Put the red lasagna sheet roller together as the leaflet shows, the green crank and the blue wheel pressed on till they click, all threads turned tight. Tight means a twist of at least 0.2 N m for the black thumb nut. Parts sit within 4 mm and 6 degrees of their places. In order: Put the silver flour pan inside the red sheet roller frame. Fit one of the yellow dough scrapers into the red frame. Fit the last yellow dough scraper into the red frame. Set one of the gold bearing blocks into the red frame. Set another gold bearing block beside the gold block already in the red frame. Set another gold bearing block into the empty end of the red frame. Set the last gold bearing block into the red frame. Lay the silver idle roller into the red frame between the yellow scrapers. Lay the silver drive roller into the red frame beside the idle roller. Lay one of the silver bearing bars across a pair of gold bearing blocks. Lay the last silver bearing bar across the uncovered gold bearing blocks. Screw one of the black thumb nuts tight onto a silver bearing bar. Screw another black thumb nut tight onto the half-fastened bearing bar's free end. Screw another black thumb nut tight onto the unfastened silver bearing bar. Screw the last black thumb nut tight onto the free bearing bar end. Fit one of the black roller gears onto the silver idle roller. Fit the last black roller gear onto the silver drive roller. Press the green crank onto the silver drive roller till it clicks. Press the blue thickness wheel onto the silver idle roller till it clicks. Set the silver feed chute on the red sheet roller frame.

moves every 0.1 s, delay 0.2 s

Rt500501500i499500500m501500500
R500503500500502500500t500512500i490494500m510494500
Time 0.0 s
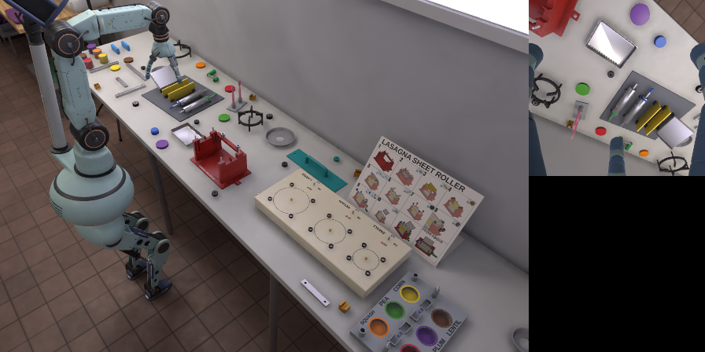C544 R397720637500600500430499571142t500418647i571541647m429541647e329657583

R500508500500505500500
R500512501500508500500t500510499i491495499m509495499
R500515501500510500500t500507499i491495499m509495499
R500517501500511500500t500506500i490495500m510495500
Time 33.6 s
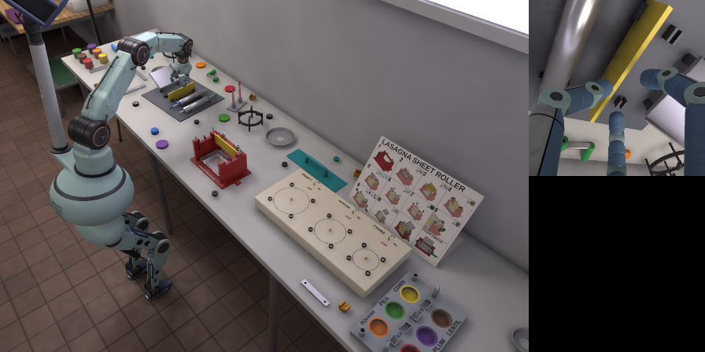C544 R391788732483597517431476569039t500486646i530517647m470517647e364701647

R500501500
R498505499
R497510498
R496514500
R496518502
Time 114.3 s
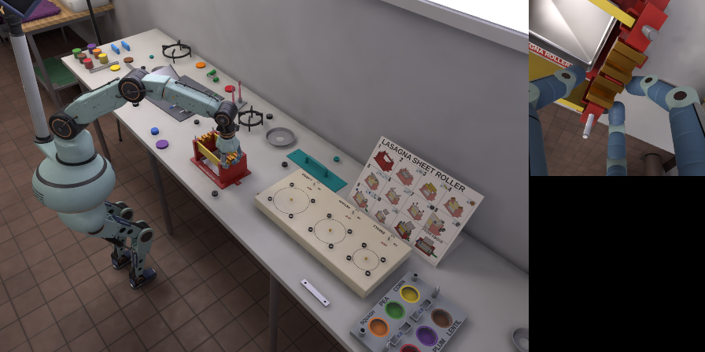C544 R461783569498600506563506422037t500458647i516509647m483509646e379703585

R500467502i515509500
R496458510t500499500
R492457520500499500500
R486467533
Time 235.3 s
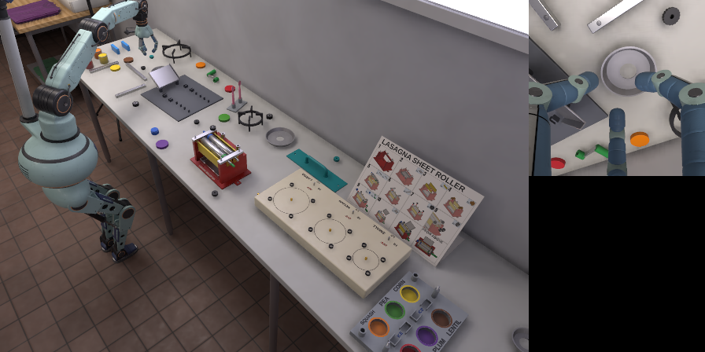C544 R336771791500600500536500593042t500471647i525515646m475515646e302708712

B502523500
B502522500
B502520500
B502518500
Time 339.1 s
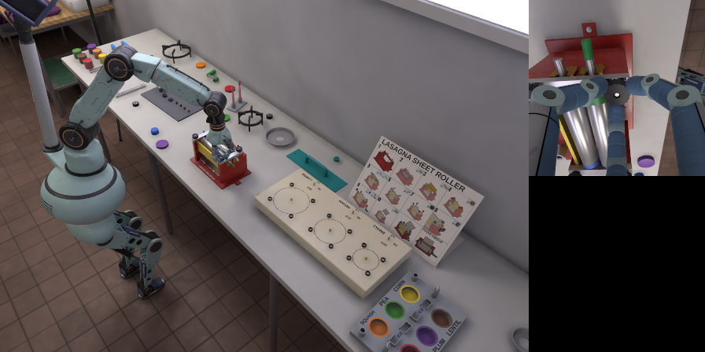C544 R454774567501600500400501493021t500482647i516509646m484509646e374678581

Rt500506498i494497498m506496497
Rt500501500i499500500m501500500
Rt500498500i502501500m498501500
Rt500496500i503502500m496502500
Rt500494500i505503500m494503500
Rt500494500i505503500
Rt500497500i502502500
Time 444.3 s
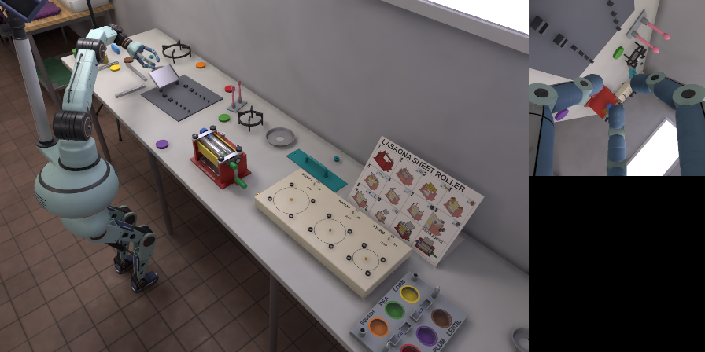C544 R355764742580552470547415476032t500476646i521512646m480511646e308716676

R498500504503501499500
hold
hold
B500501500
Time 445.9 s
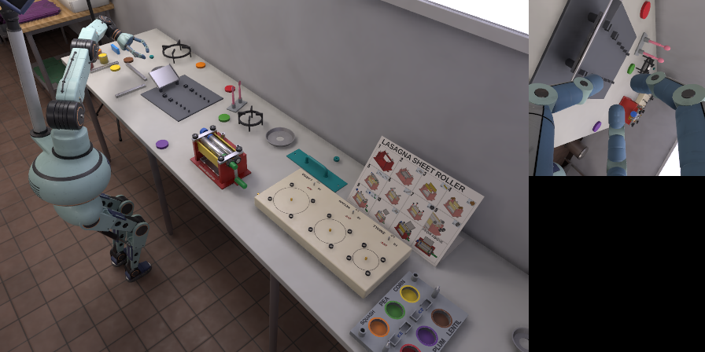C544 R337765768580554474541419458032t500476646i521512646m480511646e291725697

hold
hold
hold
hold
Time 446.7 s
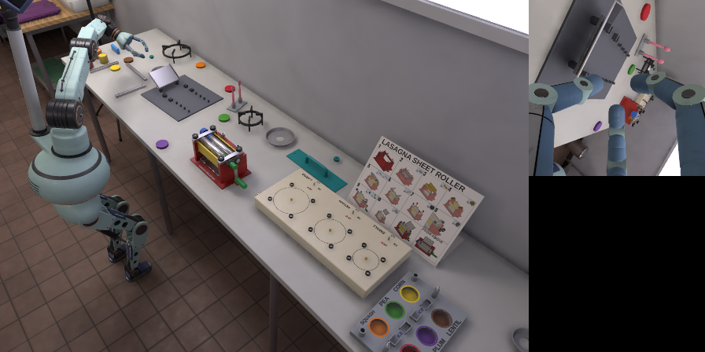C544 R336765769580554474541419458032t500476646i521512646m480511646e290725699

R514530495
R516525495
R515517495
R509508497
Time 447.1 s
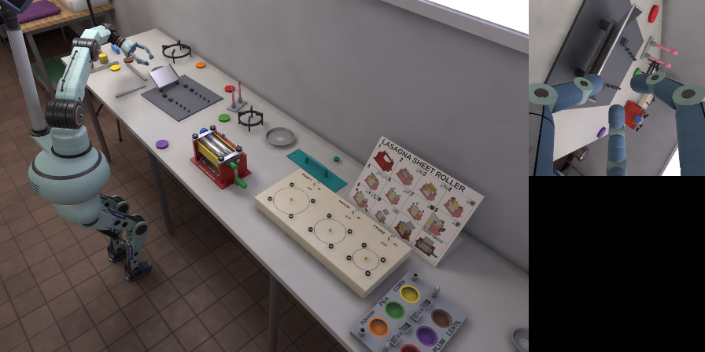C544 R341777767580554474541419458032t500476646i521512646m480511646e293725699

R502502499
hold
hold
R507508501500501500500
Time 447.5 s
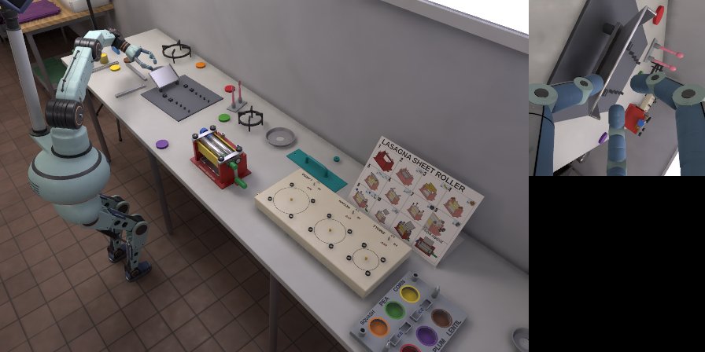C544 R345781766580554474541419458032t500476646i521512646m480511646e295724698

R514516502
R519518499500501501500
R521515495
R519513494
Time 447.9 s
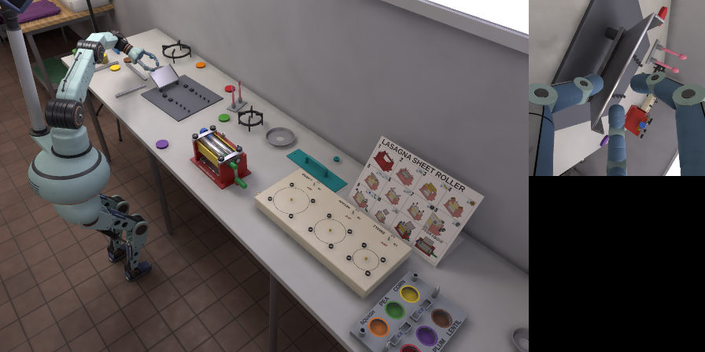C544 R349786766580554473541419458032t500476646i521512646m480511646e297728699

R516511495
R512509496
R509506497
R506503498
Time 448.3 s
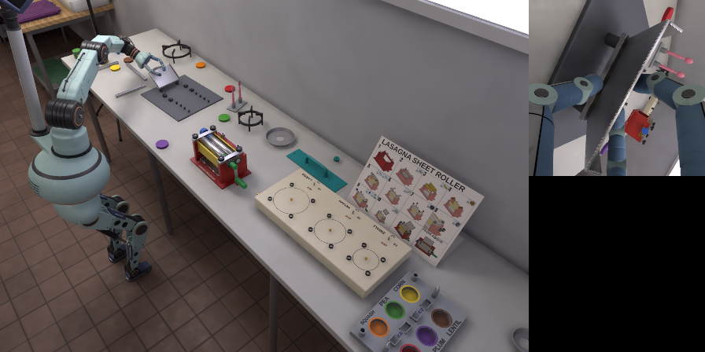C544 R357791764579554473541419457032t500476646i521512646m480511646e301729699

hold
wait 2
Rt500504500i496498500m504498500
hold
Rt500504500i496497500
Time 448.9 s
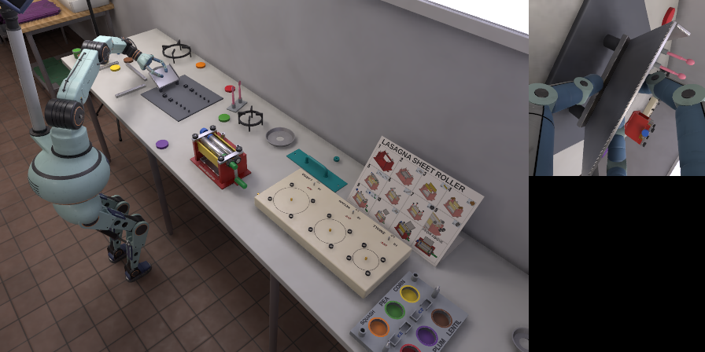C544 R359792763579554473541419457032t500476646i521512646m480511646e303728699

Rt500504500i496497500m504498500
Rt500504500i496497500
Rt500504500i496498500m504498500
Rt500504500i495498500m504498500
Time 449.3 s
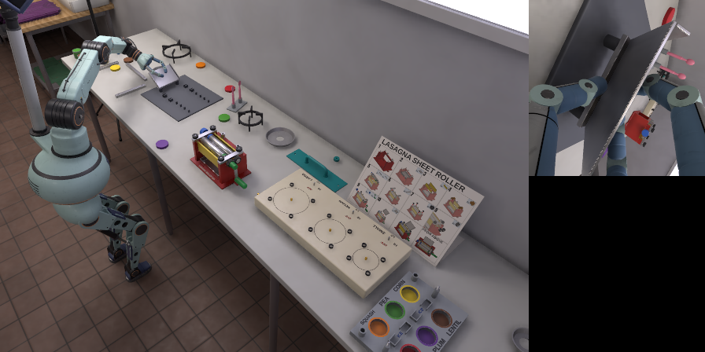C544 R359792763579554473541419457022t500481646i516509647m484509646e303728699

Rt500504500i495497500m504498500
Rt500504500i495497499m504497500
Rt500504500i495496499m502498500
Rt500504500i495496499m499500500
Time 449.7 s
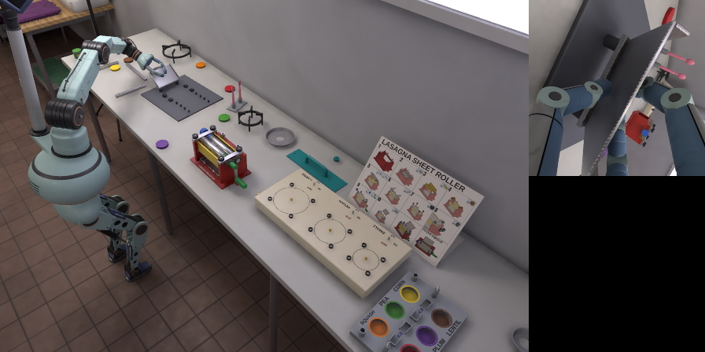C544 R359792763579554473541419457012t500486646i512507647m488507647e303728699

Rt500504500i495496499
Rt500499500i494496499
Rt500510494i486490490m515491491
Rt500521486i474482477m529483478
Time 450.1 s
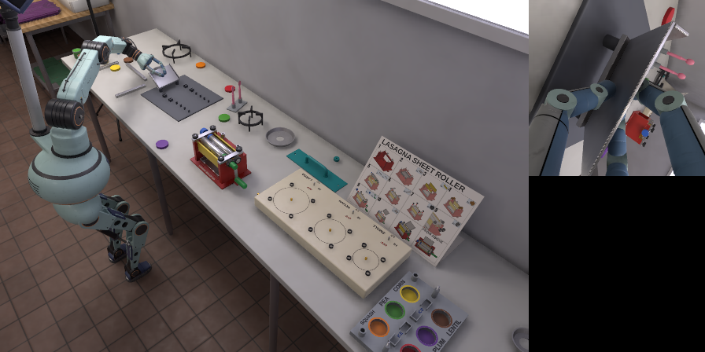C544 R359792763579554473541419457007t500490647i508507648m488507647e303728699

Rt500529479i468478465m534479468
R499500501i470479468
Rm531481470
Ri469479467
hold
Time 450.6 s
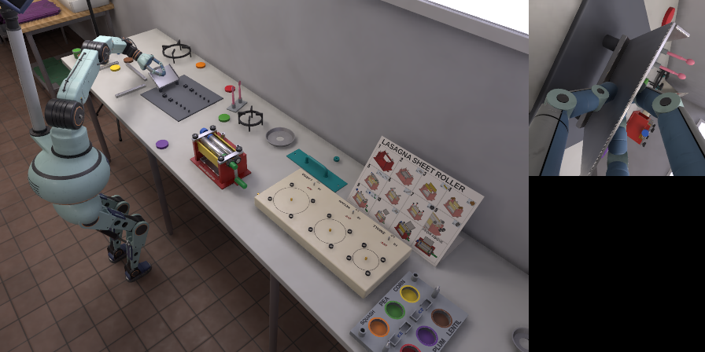C544 R359792763579554473541419457000t500492645i504505645m494505644e303728699

Rt500527481
R499499501
R499497501
R500494501499500501500
R500490501
R500486501499500501500
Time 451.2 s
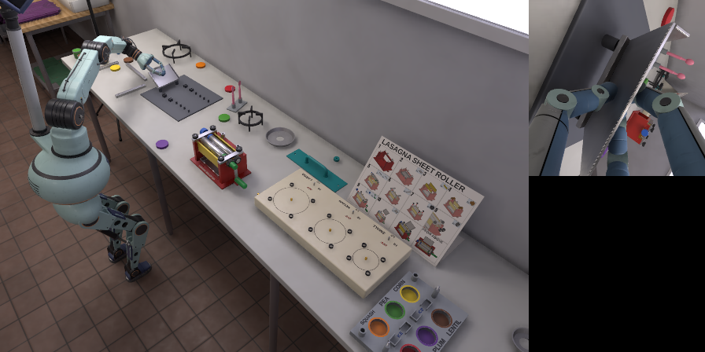C544 R359792763579555473541419458000t500492645i504505645m494505644e303728699

R500483500
R500485500
hold
hold
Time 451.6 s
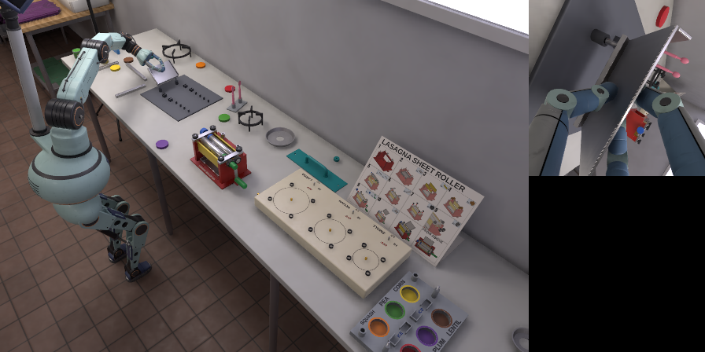C544 R359786763578555472542419459000t500492645i504505645m494505644e303726698

hold
R501484499500503500500
R502468496500506500500
R507462485501511500500
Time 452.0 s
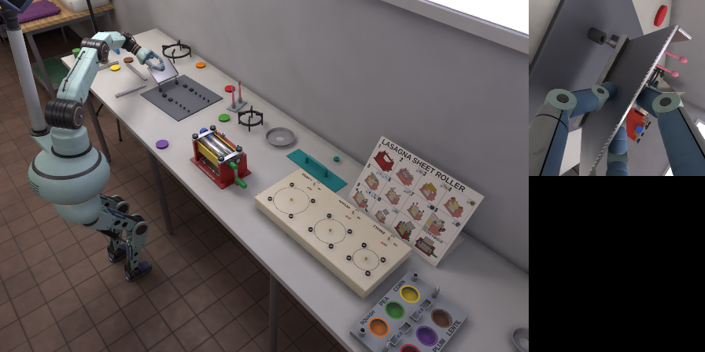C544 R359784763578555471542419459000t500492645i504505645m494505644e303725698

R511463474501515500500
R515469464500517501500
R517477458500517501500
R518483454500518500500
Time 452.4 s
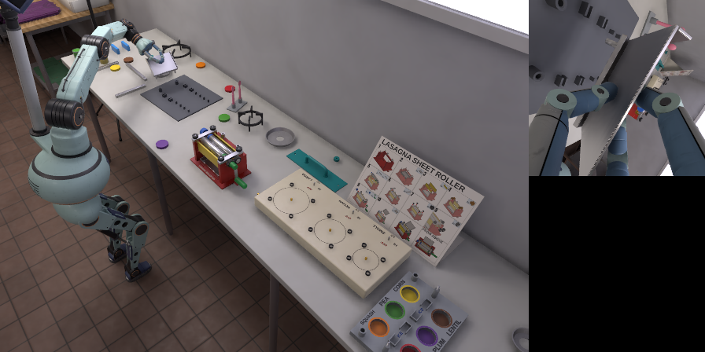C544 R362768755572556459535420451000t500492645i504505645m494505644e305721696

R519487452500518500500
R520490452500518500500
R519492452500518500500
R519493452500517500500
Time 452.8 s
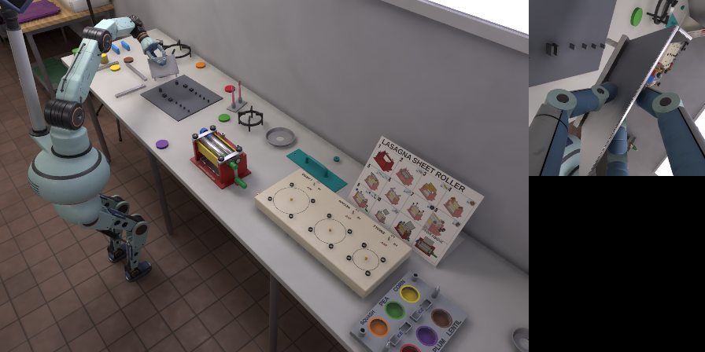C544 R369761734558557442521421443000t500492645i504505645m494505644e313708689

R519493452500517500500
R519493451500518500500
R520493451500518500500
R520493452500517500500
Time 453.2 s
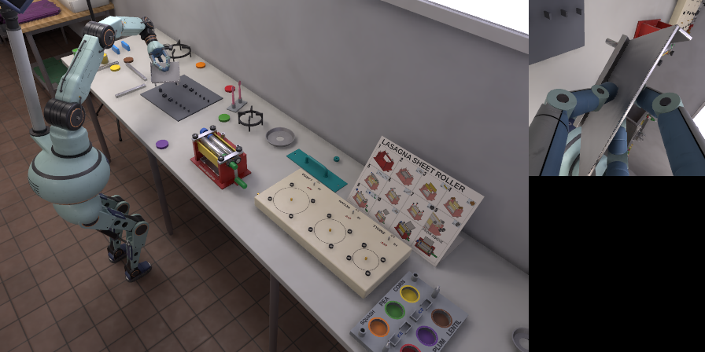C544 R377758713542557430506421439000t500492645i504505645m494505644e320699680

R519493452500517499500
R519492451500517499500
R519492452500517500500
R519492452500517500500
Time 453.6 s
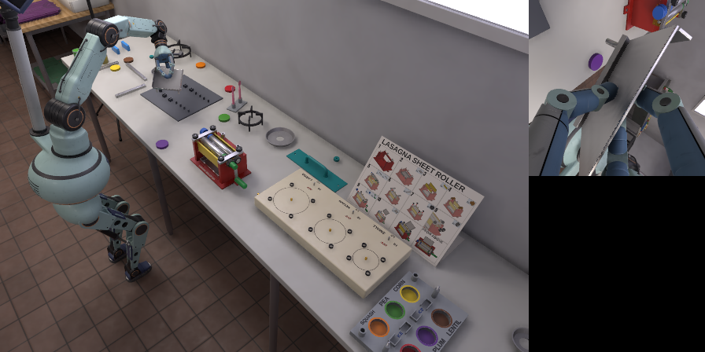C544 R384755691523557421489421439000t500492645i504505645m494505644e328692671

R519493452499517499500
R520493451499517499500
R520493452499517500500
R519492452500517500500
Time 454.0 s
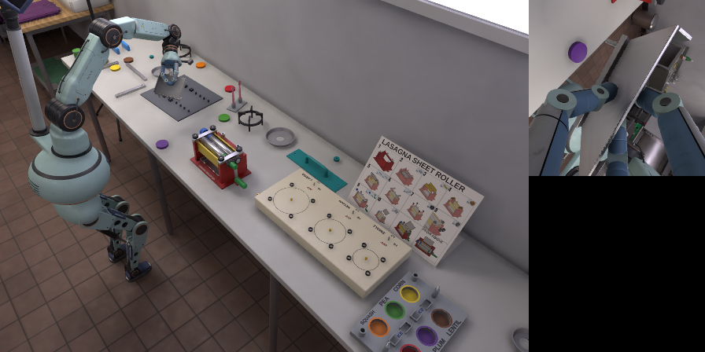C544 R392752670502557418473421444000t500492645i504505645m494505644e336688661

R519492453500517499500
R518492453499516499500
R517494456499515500500
R514495464499512500500
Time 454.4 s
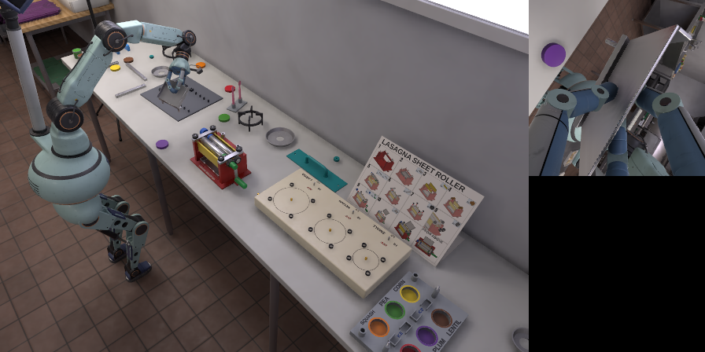C544 R399749649481557420459422453000t500492645i504505645m494505644e343687651

R511496474499509500500
R506498486
hold
hold
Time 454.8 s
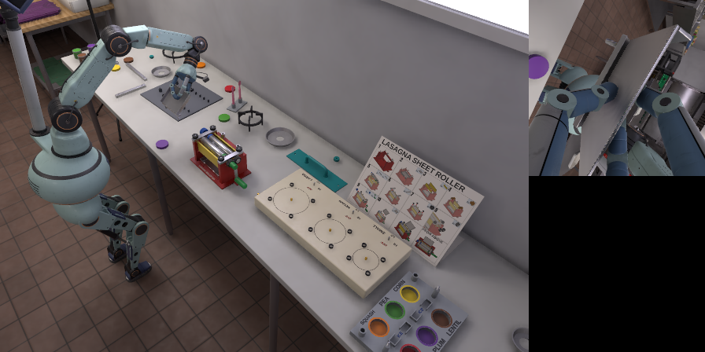C544 R405747634468557424452421461000t500492645i504505645m494505644e350688644

hold
B500499500
B499494500
B499487501
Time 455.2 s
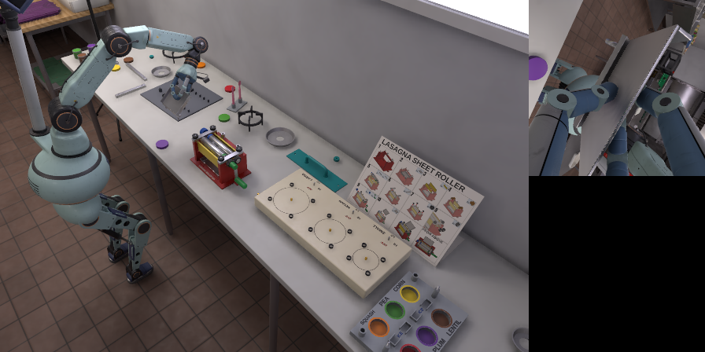C544 R405747634468557424452421461000t500492645i504505645m494505644e350688643

B498480501
B498478501
B498482501
B499491501
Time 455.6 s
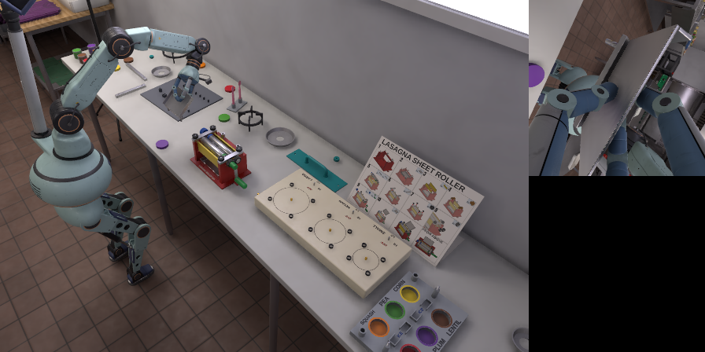C544 R408747629468557424452421461000t500492645i504505645m494505644e353688640

B501496500
B503495500
B506490500
R502500498 B509484500
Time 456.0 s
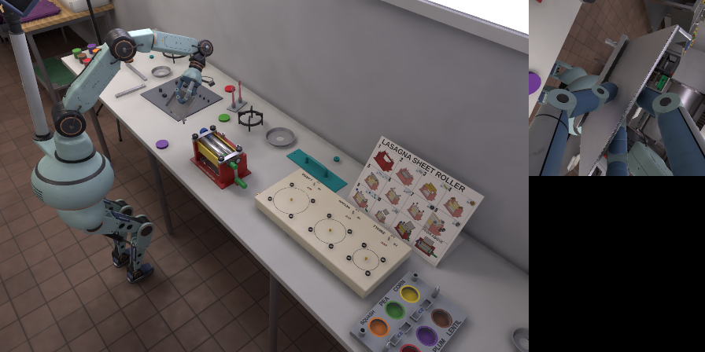C544 R411747627468557424452421461000t500492645i504505645m494505644e357688636

B512478500
B514474500
B515471500
B517468500
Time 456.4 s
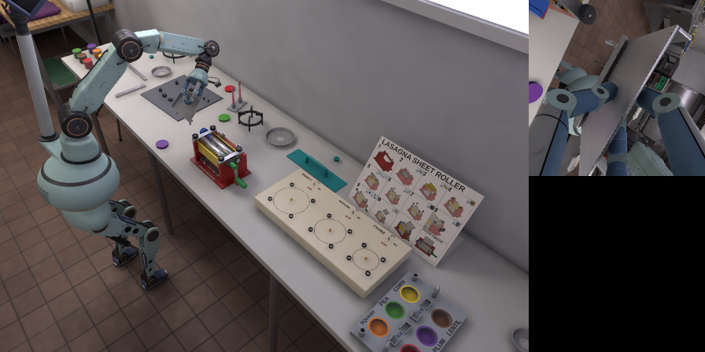C544 R420747624468557424452421461000t500492645i504505645m494505644e364688634

B518466500
B519464500
B519464500
B519464500
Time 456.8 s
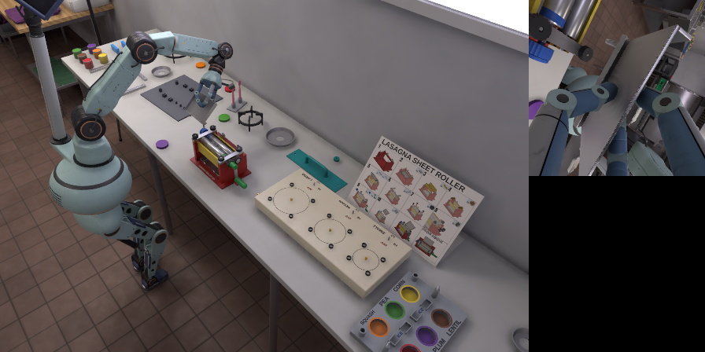C544 R435747619468557424452421461000t500492645i504505645m494505644e379688629

B519466500
B518467500
B516470500
B514473500
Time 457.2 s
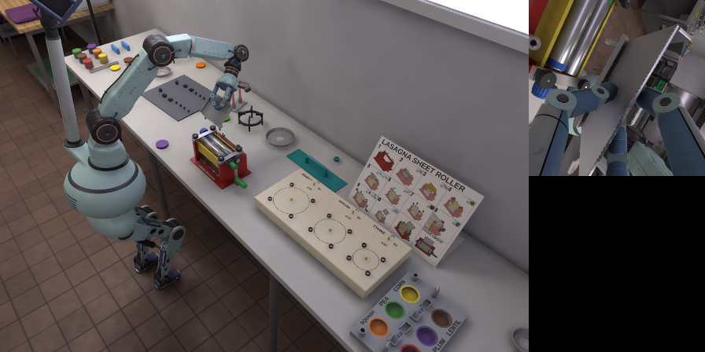C544 R452747614468557424452421461000t500492645i504505645m494505644e396688623

B512478500
B510482500
B507487500
B504492500
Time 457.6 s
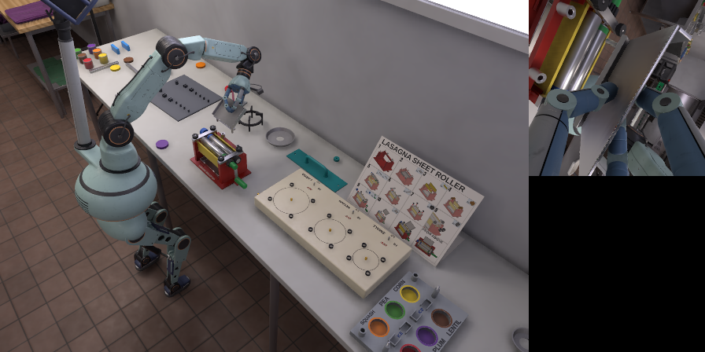C544 R464747610468557424453421461000t500492645i504505645m494505644e409688619

hold
hold
hold
hold
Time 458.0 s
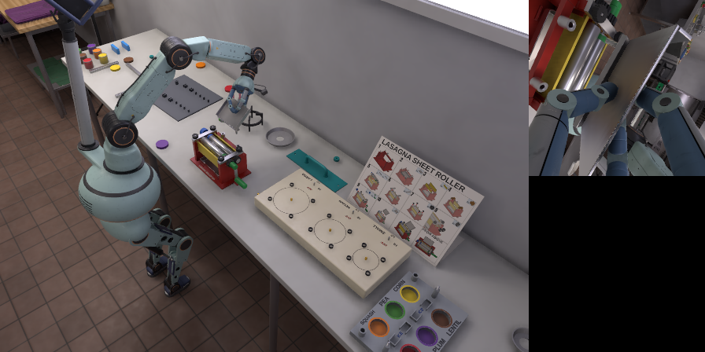C544 R467747609468557424453421461000t500492645i504505645m494505644e413688618

hold
R500515501
R499530502501500499500
R500533502
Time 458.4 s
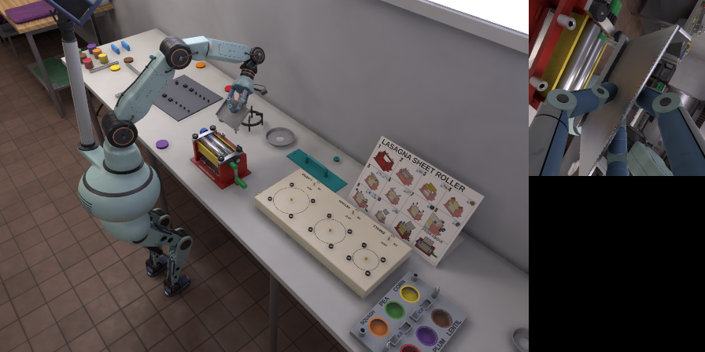C544 R467748609468557424452421461000t500492645i504505645m494505644e413688618

R500528501
R500516501
R500505500
R500500500
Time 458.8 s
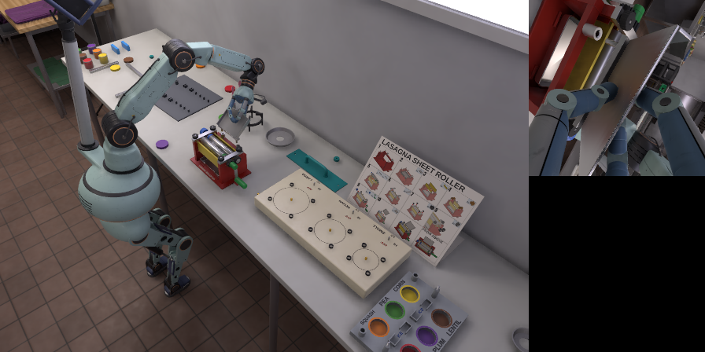C544 R467761610469557424452422461000t500492645i504505645m494505644e416692620

hold
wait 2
R503501500500499502500
R505503500500498503500
R505503500500498503500
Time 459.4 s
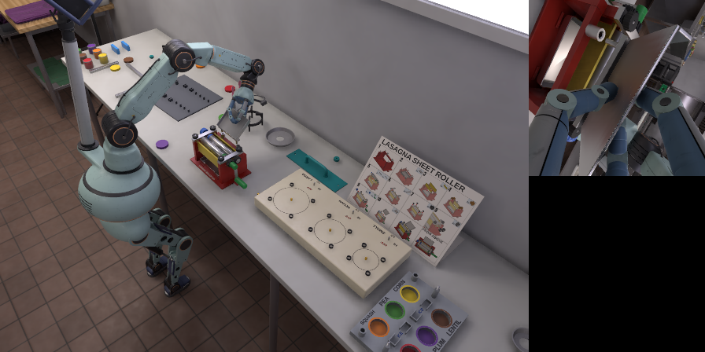C544 R467761610469557424452422461000t500492645i504505645m494505644e416692620

R503502500500499502500
R501502500
R500503500
R500505500
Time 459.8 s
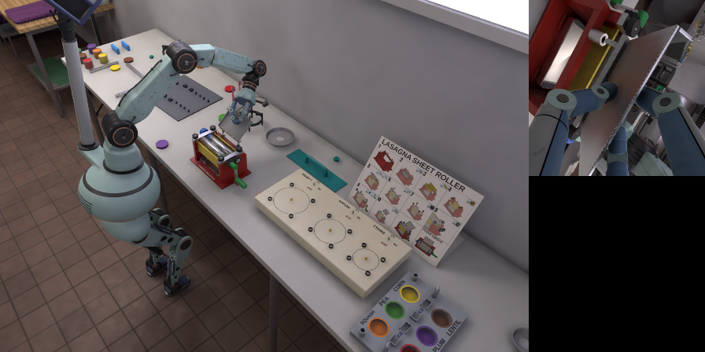C544 R469762610468556424456420459000t500492645i504505645m494505644e418694620

R499506500
R500505500
R500504500
hold
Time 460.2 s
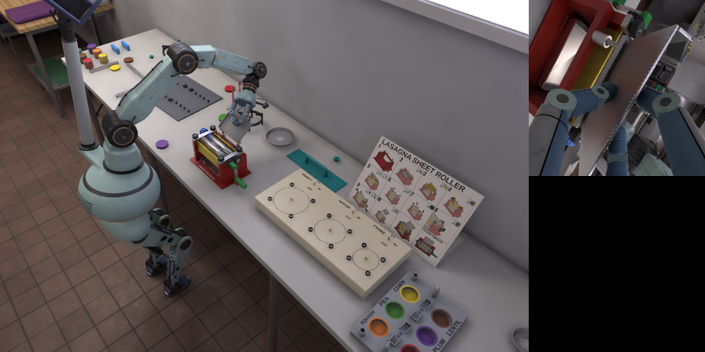C544 R469765609468556424456420459000t500492645i504505645m494505644e418695621

hold
R500500501
hold
hold
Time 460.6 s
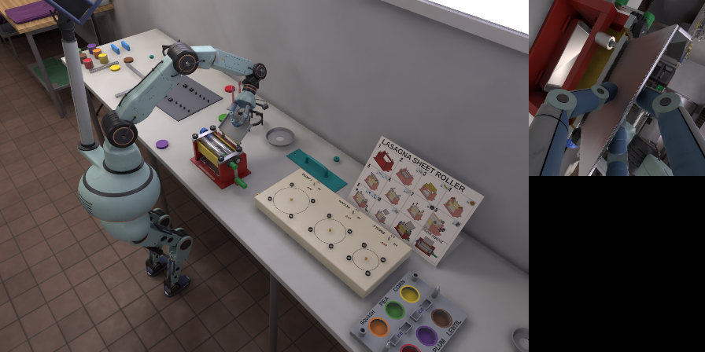C544 R469766609468556424456420459000t500492645i504505645m494505644e418696621

hold
R500501500
R500503500
R500505500
R500506500
R500505500
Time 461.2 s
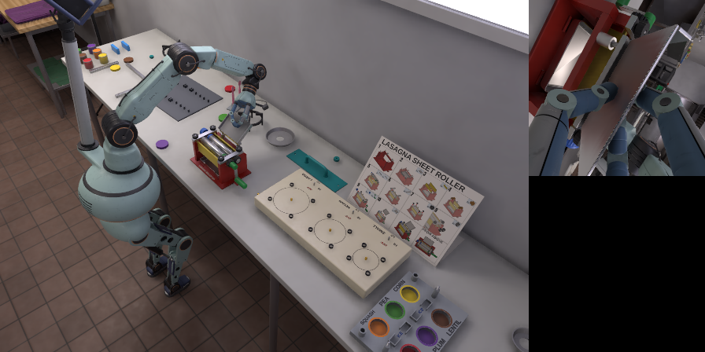C544 R469767610468556424456420459000t500492645i504505645m494505644e419696621

R500504500
R500503500
hold
hold
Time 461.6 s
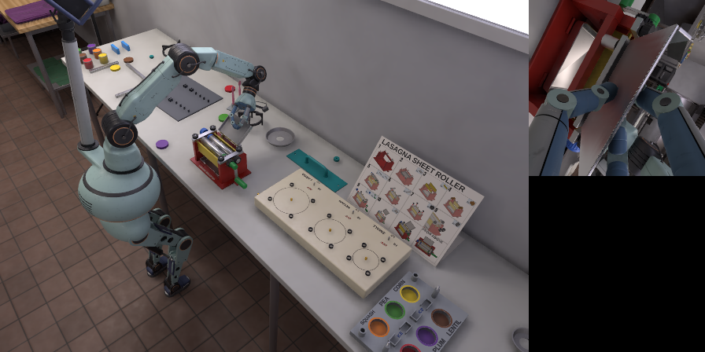C544 R469769610468556424456420459000t500492645i504505645m494505644e419697621

Rt500521486i475483477m524485479
Rt500507496i490494494m509494495
Rt500499500i501500500m499500500
Rt500497500i503501500m498502500
Rt500496500i504502500m496502500
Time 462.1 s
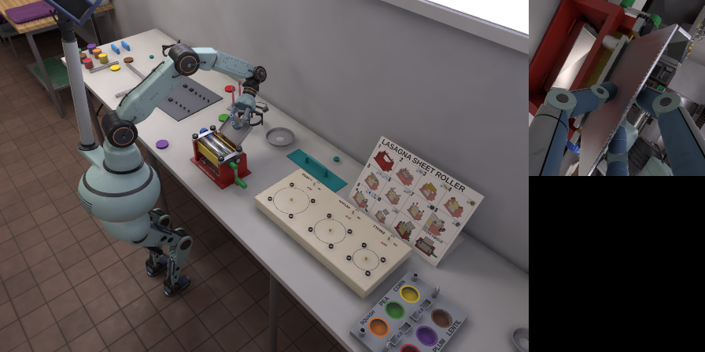C544 R469769610468556424456420459000t500492645i504505646m494505644e419697621

Rt500489500i511505500m492504501
Rt500488500i511504500m492503501
Rt500493500m493503501
Rt500499501
